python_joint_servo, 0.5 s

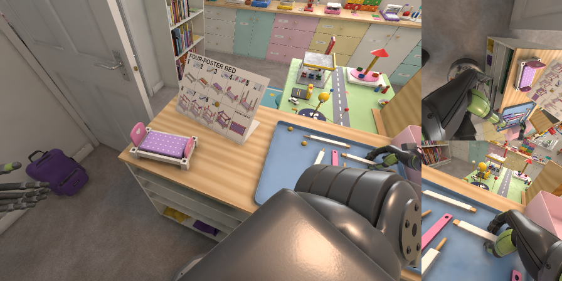R joints -43 48 82 34 88 -60 -37, -2 -808 21, 30 16 -94, 46 -89 0, 28, tips 15 25 124, 24 68 125, 6 67 125, -10 40 66, -21 39 59. L joints -66 135 43 80 162 -62 72, 503 173 247, -24 -95 -18, -18 -14 97, 96, tips 15 12 123, 21 -106 124, 4 -106 125, -13 -107 122, -28 -104 102. Torso joints 454. Base. Head -37 49. Camera 82 -48 620, 52 -39 -76, -61 -80 0
right.servo_j([-0.742, 0.829, 1.425, 0.590, 1.532, -1.040, -0.653])
right.gripper.move(0.028)
right.move_thumb(0.015, 0.025, 0.124)
right.move_index(0.024, 0.068, 0.125)
right.move_middle(0.006, 0.067, 0.125)
right.move_ring(-0.010, 0.040, 0.066)
right.move_little(-0.021, 0.039, 0.059)
left.servo_j([-1.144, 2.355, 0.744, 1.393, 2.831, -1.086, 1.250])
left.gripper.move(0.096)
left.move_thumb(0.015, 0.012, 0.123)
left.move_index(0.021, -0.106, 0.124)
left.move_middle(0.004, -0.106, 0.125)
left.move_ring(-0.013, -0.107, 0.122)
left.move_little(-0.028, -0.104, 0.102)
torso.move(0.454)
base.move(0.000, 0.000, 0.000)
head.move(-0.651, 0.863)

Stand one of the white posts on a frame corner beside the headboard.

right.servo_j([-0.743, 0.828, 1.424, 0.591, 1.530, -1.042, -0.650])
right.gripper.move(0.019)
right.move_thumb(0.015, 0.030, 0.124)
right.move_index(0.024, 0.064, 0.125)
right.move_middle(0.006, 0.063, 0.125)
right.move_little(-0.021, 0.038, 0.059)
